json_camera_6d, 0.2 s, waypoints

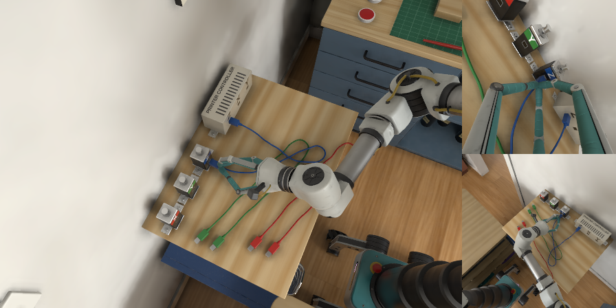R -24 32 958, -73 -12 67, 11 -99 -6, 0, tips 0 -7 197, 4 2 197, -6 3 197. Camera 931, -7 -38 -92
{"arm": {"position": [-0.024, 0.032, 0.958], "rotation": [-0.670, -0.028, -0.742, 0.111, -0.992, -0.062], "gripper": 0.000, "thumb": [0.000, -0.007, 0.197], "index": [0.004, 0.002, 0.197], "middle": [-0.006, 0.003, 0.197]}}

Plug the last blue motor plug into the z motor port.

{"arm": {"position": [-0.027, 0.030, 0.959], "rotation": [-0.669, -0.028, -0.742, 0.110, -0.992, -0.062], "gripper": 0.000, "thumb": [0.000, 0.002, 0.194], "index": [-0.007, -0.004, 0.192], "middle": [0.006, -0.004, 0.192]}}
